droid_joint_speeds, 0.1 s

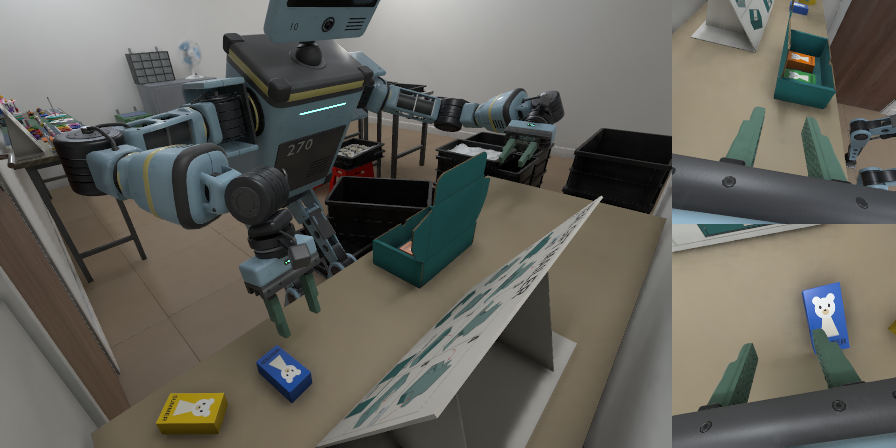R joints 123 69 -98 100 -97 72 -152, 549 -420 87, 26 1 -97, 7 -100 1, 56. L joints 91 45 -44 67 -57 88 -74, 598 261 171, -1 -89 -46, -100 2 0, 38. Torso joints 377. Base. Camera 880 -630 478, -64 58 -50, 70 72 -5

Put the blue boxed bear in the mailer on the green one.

[0.00, -0.03, 0.00, -0.02, 0.00, 0.00, 0.00, 0.49, 0.01, -0.02, 0.00, -0.05, 0.00, 0.02, -0.03, 0.65, 0.000, -0.016, -0.133, 0.00]
